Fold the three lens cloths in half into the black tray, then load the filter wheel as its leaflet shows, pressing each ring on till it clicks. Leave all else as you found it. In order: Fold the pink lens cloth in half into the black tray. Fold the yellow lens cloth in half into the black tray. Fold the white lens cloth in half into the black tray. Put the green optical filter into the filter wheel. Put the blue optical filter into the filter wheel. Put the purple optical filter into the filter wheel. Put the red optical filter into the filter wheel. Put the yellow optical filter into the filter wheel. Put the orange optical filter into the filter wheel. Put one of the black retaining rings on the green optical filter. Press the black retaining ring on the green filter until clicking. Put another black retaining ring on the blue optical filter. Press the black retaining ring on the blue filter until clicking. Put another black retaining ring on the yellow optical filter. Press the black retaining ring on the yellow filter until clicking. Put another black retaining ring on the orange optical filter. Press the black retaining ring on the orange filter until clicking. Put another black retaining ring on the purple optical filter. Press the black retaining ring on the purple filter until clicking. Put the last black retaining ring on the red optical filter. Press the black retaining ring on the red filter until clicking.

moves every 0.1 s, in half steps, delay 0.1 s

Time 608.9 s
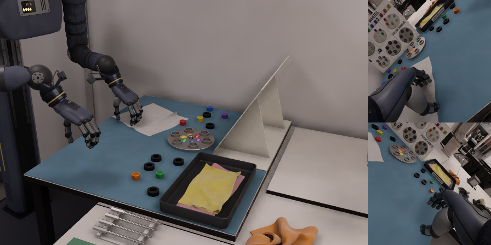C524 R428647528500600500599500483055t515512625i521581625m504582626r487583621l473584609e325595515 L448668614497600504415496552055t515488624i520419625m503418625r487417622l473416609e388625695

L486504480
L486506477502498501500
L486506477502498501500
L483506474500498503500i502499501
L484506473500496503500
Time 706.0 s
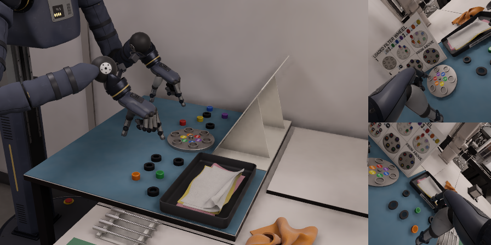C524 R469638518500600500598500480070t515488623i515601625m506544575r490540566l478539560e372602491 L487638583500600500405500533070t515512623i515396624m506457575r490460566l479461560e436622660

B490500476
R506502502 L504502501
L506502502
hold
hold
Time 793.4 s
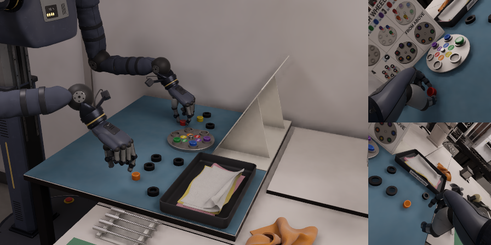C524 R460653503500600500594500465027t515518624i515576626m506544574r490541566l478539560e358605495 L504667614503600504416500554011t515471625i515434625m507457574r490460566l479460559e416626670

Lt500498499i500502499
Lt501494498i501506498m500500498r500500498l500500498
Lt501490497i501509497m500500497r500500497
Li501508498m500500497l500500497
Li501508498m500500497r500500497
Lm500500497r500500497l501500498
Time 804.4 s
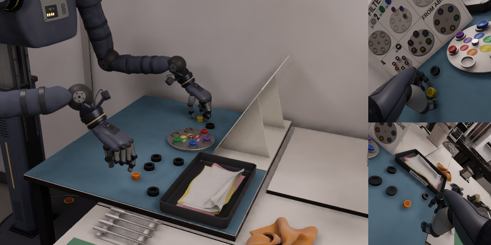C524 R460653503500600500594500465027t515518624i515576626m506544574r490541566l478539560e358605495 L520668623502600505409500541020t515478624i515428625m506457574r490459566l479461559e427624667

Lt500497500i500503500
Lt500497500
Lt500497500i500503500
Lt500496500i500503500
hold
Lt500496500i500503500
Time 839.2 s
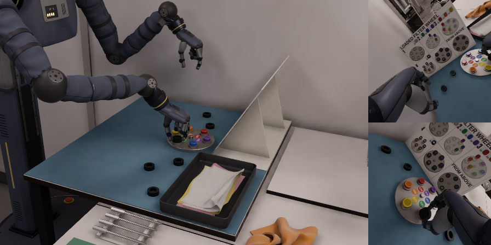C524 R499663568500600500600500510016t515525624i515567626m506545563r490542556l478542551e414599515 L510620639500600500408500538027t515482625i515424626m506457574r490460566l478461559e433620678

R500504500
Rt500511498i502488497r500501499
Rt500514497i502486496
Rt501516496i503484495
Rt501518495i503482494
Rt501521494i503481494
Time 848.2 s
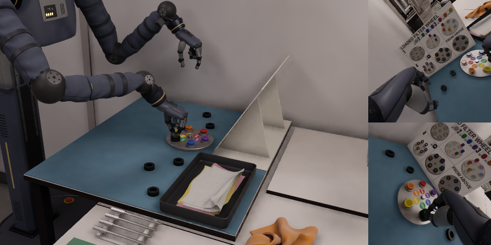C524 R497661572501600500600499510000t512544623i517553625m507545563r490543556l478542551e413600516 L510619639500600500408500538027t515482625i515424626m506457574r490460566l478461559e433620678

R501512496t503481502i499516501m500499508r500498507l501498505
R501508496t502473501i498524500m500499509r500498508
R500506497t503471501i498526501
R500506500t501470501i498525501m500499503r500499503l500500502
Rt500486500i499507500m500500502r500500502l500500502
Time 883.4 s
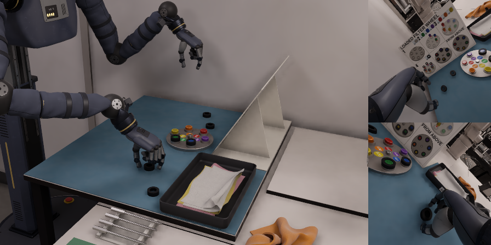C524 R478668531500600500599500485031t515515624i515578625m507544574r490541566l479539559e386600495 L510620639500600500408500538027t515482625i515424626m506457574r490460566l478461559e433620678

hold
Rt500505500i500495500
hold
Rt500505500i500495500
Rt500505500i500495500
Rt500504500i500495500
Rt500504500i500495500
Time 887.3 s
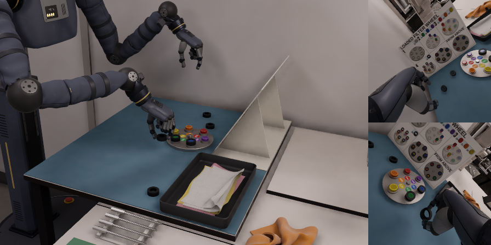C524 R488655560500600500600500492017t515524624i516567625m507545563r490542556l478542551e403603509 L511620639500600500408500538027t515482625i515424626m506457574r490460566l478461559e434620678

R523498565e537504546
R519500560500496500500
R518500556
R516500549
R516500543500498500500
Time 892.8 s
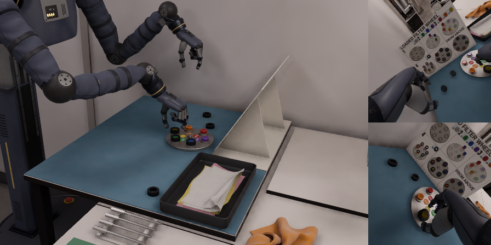C524 R497660586500600500600500496023t515520624i515573626m506544574r490541566l479539559e415605529 L511620639500600500408500538027t515482625i515424626m506457574r490460566l478461559e434620678

Rt500504500i500494500
Rt500504500i500494500
Rt500504500i500494500
Rt500504500i500494500
Rt500504500i501494500
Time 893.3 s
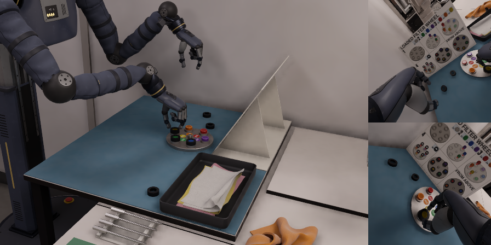C524 R497660586500600500600500496012t515527624i515564626m506544574r490541566l479539559e415605529 L511620639500600500408500538027t515482625i515424626m506457574r490460566l478461559e434620678

Rt500504500i501494500
Rt500504500i501494500
Rt500504500i501494500
Rt500505500i501494500
Rt499505500i500494499
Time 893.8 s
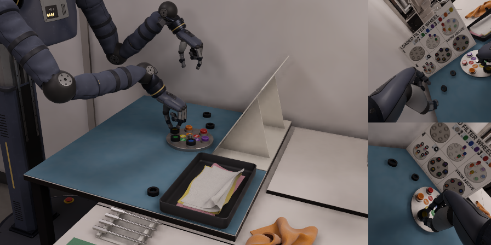C524 R497660586500600500600500496000t515534624i517555626m506544574r490541566l479539559e415605529 L511620639500600500408500538027t515482625i515424626m506457574r490460566l478461559e434620678

Rt500505500i500496499
Rt500505500
Rt500505500
Rt500505500
Rt501505498i501495498m500500499r500500499
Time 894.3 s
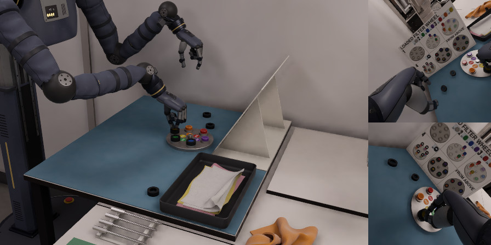C524 R497660586500600500600500496000t515539625i517552626m506544574r490541566l479539559e415605529 L511620639500600500408500538027t515482625i515424626m506457574r490460566l478461559e434620678

Rt501505498i501494498m500500497r500500497l500500498
hold
Rm500500497r500500497l501500497
Rm500500497r500500497l501501498
Rl500501498
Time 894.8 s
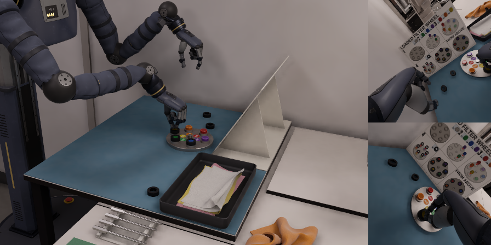C524 R497660586500600500600500496000t515540624i517551625m506544571r490541562l479539557e415605529 L511620639500600500408500538027t515482625i515424626m506457574r490460566l478461559e434620678

Rm500500498
Ri501496499
hold
Rt500504498
hold
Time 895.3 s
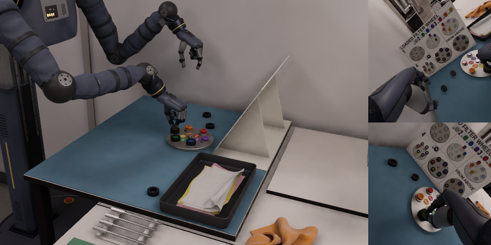C524 R497660586500600500600500496000t515539624i517551625m506544568r490541561l478540555e415605529 L511620639500600500408500538027t515482625i515424626m506457574r490460566l478461559e434620678

R500502500
R500506500
R500510500
R498510499
R498514499t501508497i501493497
R498516499t502511496i502489496m500500498r499501498l500501498
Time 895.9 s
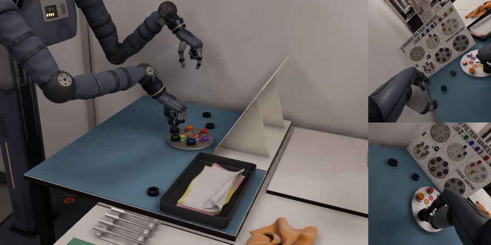C524 R497660586500600500600500496000t514539624i517550625m506544568r490541561l478540555e415605530 L510619639500600500408500538027t515482625i515424626m506457574r490460566l478461559e434620678

R500520497i502490496m500500497r500501497
R500522497m500500497l501501498
R500526497t502510497m500500497r500501498l500501498
R500528497i500492496m500501498r499501498l500501498
Rm500501498
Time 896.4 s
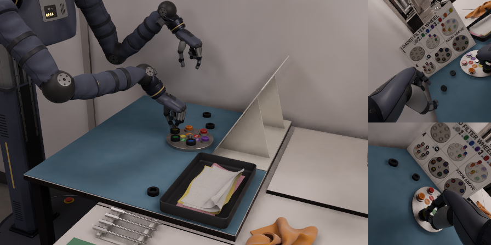C524 R497661586500600501600500496000t513540623i519549625m506544564r490542557l478542552e415605530 L510619639500600500408500538027t515482625i515424626m506457574r490460566l478461559e433620678

Rt502509497r500501499
Ri501492497r500501499
Rt502508497
Ri501492497
R501528496t502508497
R501526496t502507497i500493497
R500514494t502499499i499501500m500500502r500499502l501499501
R501502493t502484501i498518502m500500506r500499504l501498505
R501494496t501474502i497530502m500497509r500497507l501498507
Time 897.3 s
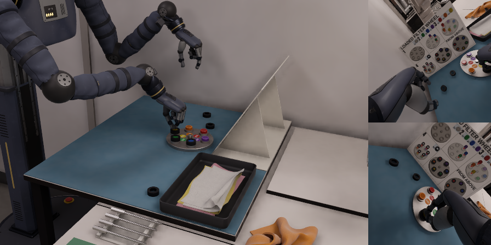C524 R496661586499600500600501496000t514540622i519551625m506545564r490542557l478541552e415605530 L510620639500600500408500538027t515482625i515424626m506457574r490460566l478461559e434620678

R501490498t500474502i497528501m500499508r500498507l500499503
Ri497529501m500500506l500500502
R503498500t500496500i498508499l500500502
Rt500501500i499499499r500500502l500500502
Ri500495500
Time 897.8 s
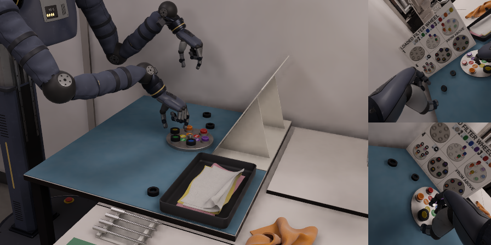C524 R497660586500600500600500496034t514514624i515582626m506544574r490540565l478540558e415605529 L511619639500600500408500538027t515482625i515424626m506457574r490460566l478461559e434620678

Rl500499501
Rt500501501
Ri500499500
Rl501500500
Rt501501500i500499500
R500502500
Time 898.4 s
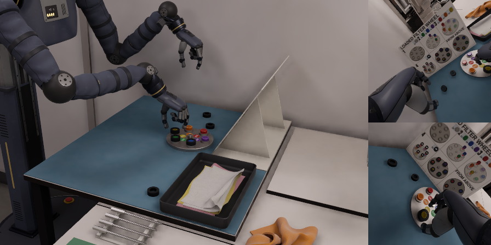C524 R497660586500600500600500496030t514516625i515578626m506544575r490540566l479539560e415605529 L511620639500600500408500538027t515482625i515424626m506457574r490460566l478461559e434620678

R500506500
R500510500
R500514500
R500516500
R498516499
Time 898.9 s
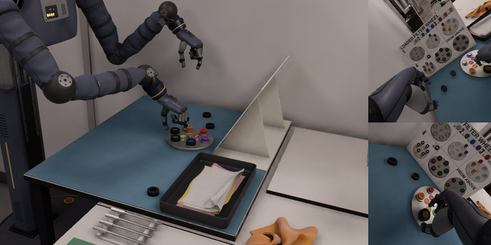C524 R497663586500600500600500496029t515517624i515577626m506544575r490540566l479539559e415606530 L511620639500600500408500538027t515482625i515424626m506457574r490460566l478461559e434620678

R498512499
hold
R499502502
hold
hold
Rt500504500i500495500
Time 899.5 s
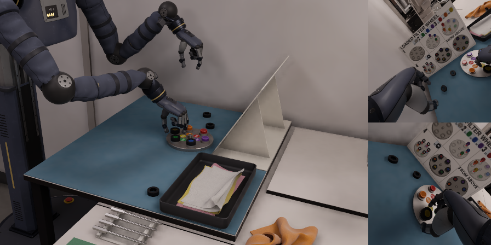C524 R497664586500600500600500496029t515517624i515577626m506544575r490540566l479539559e414606531 L511620639500600500408500538027t515482625i515424626m506457574r490460566l478461559e434620678

Rt500505500i500494500
Ri500494500
Rt500504500i500494500
Rt500504500i500494500
Rt500504500i500493500
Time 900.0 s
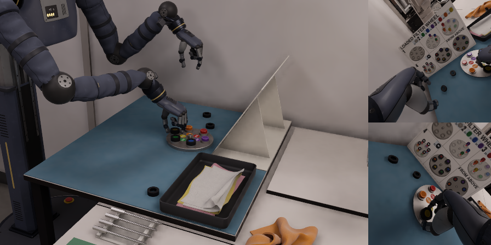C524 R497664586500600500600500496019t515523624i515569626m506544575r490540566l479539559e414606531 L511620639500600500408500538027t515482625i515424626m506457574r490460566l478461559e434620678

Rt499500500i500497499
R500500500t500504499i500494498m500500499r500500499l500500499
Rt501507498i501491497m500500497r500500497l500500497
Ri501492498
Rt500508498i501492498m500500497r500500497l501500497
Rt500508499m500500497r500500497
Rm500500497r500500497l501501498
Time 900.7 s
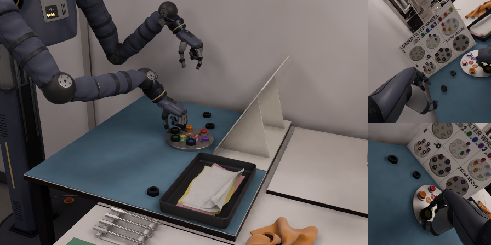C524 R497664586500600500600500496017t515524624i515567625m506544570r490540562l479539556e414606531 L511620639500600500408500538027t515482625i515424626m506457574r490460566l478461559e434620678

Rm500500497r500500497l500500498
hold
Rm500500497r500501498l500501498
hold
hold
R500498500m500501498r500501499
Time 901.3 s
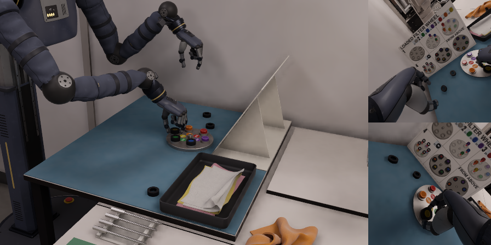C524 R497664586500600500600500496017t515524624i515567625m506544566r490541559l479541553e414606531 L511620639500600500408500538027t515482625i515424626m506457574r490460566l478461559e434620678

R500496500
R500494500
Rr499501499
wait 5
Rt500504499i500496499
Rt500501500i500501500
Rt500498500i500502500
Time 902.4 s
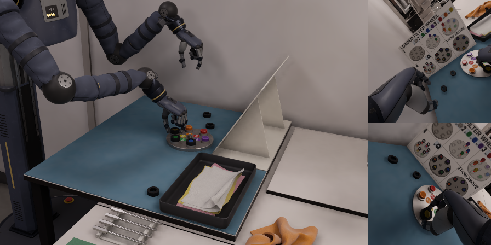C524 R497664586500600500600500496019t515522625i515568625m506545564r490542557l479541552e414606531 L511620639500600500408500538027t515482625i515424626m506457574r490460566l478461559e434620678

R498496499t500497500i500503500
Rt500496500i500504500
Rt500494500i500508500m500499502r500500502l500500502
Rt500496500m500499505l500500503
Rm500500506r500499506l500499503
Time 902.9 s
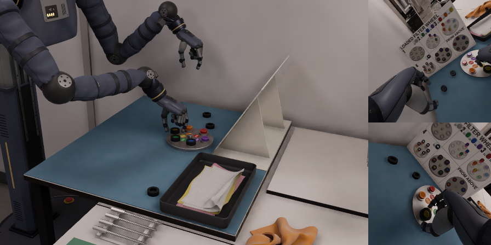C524 R497663586500600500600500496029t515517625i515576625m506544566r490542559l478541554e414606530 L511620639500600500408500538027t515482625i515424626m506457574r490460566l478461559e434620678

Rm500500506l500500503
Rm500500505r500499504l500500502
Rr500500502l500500502
Rr500500502
R500494500m500500501
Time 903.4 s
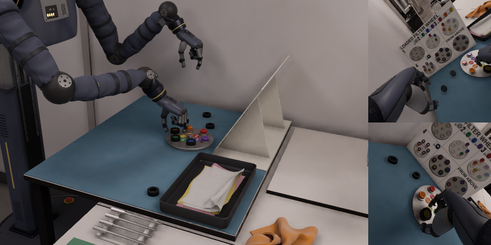C524 R497663586500600500600500496030t515516625i515577625m506544574r490541565l478540558e414606530 L511620639500600500408500538027t515482625i515424626m506457574r490460566l478461559e434620678

R500486500l501500501
R500480500e505490491
R500478500l501499501
R500478500
R500484500500498500500
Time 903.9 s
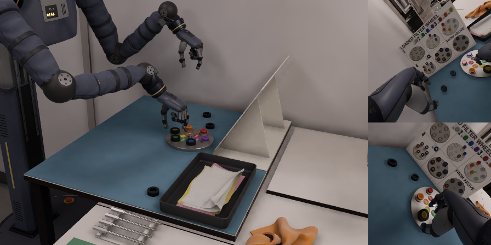C524 R497658586500600500600500496030t515516625i515577625m506544574r490541566l479539559e416604529 L511620639500600500408500538027t515482625i515424626m506457574r490460566l478461559e433620678

R500490497
R500492494500498500500
R496492489500498500500
R493494483500496500500
R493494475500496500500
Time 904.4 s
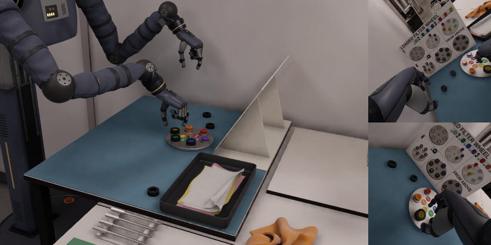C524 R496656583500600500600500499030t515516625i515577625m506544574r490541566l479539559e415604526 L511620639500600500408500538027t515482625i515424626m506457574r490460566l478461559e433620678

R492492469500496500500
R489492458500496500500
R487494448500494500500
R485494439500494500500e475488444
R483494432500494500500e471484440
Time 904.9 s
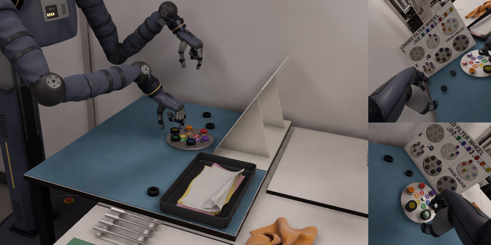C524 R493655572500600500600500503030t515516625i515577625m506544574r490541566l479539559e410602515 L510620639500600500408500538027t515482625i515424626m506457574r490460566l478461559e433620678

R479496423500494500500e466482438
R481496419500494500500e462480437
R480496416502494501500
R482498418502494501500
R483500419500492500500
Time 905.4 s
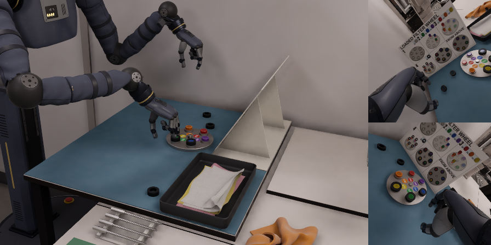C524 R488654548500600500600500509030t515516625i515577625m506544574r490541566l479539559e400597499 L510620639500600500408500538027t515482625i515424626m506457574r490460566l478461559e434620678

R485500426500492500500
R487500427500490500500
R487502424500490500500
R488502423500490500500e472464462
R488504423500490500500
